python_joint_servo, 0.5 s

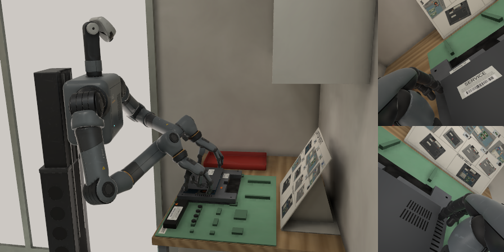R joints 5 22 -51 120 -18 -94 71, 444 -75 57, 0 1 -100, 95 -31 0, 79, tips 15 0 125, 28 95 126, 6 96 125, -13 41 60. L joints 9 60 -42 124 17 -61 58, 500 210 56, 0 0 -100, -100 8 0, 77, tips 17 -3 125, 28 -96 125, 6 -96 125, -17 -97 121. Torso joints 684. Base. Camera 453 -1560 666, -2 97 -23, 100 2 -3
right.servo_j([0.094, 0.381, -0.887, 2.098, -0.306, -1.641, 1.232])
right.gripper.move(0.079)
right.move_thumb(0.015, 0.000, 0.125)
right.move_index(0.028, 0.095, 0.126)
right.move_middle(0.006, 0.096, 0.125)
right.move_ring(-0.013, 0.041, 0.060)
left.servo_j([0.161, 1.044, -0.729, 2.171, 0.300, -1.073, 1.011])
left.gripper.move(0.077)
left.move_thumb(0.017, -0.003, 0.125)
left.move_index(0.028, -0.096, 0.125)
left.move_middle(0.006, -0.096, 0.125)
left.move_ring(-0.017, -0.097, 0.121)
torso.move(0.684)
base.move(0.000, 0.000, 0.000)

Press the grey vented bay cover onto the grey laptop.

right.servo_j([0.080, 0.376, -0.896, 2.079, -0.322, -1.624, 1.257])
right.gripper.move(0.074)
right.move_thumb(0.017, 0.004, 0.124)
right.move_index(0.028, 0.094, 0.126)
right.move_middle(0.006, 0.094, 0.125)
right.move_ring(-0.013, 0.042, 0.059)
left.servo_j([0.170, 1.036, -0.748, 2.149, 0.293, -1.052, 0.986])
left.gripper.move(0.088)
left.move_thumb(0.017, 0.005, 0.123)
left.move_index(0.029, -0.101, 0.123)
left.move_middle(0.006, -0.098, 0.125)
left.move_ring(-0.018, -0.098, 0.121)
